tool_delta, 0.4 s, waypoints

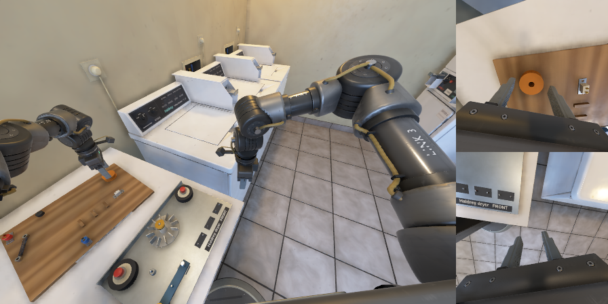R 55 483 344, 0 100 0, 4 0 100, 39. L -565 553 449, 0 100 0, 61 0 -79, 67. Base. Camera 611, 0 69 72, 100 0 0

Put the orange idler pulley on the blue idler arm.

R499500500 L496497502500500500500 B500500500
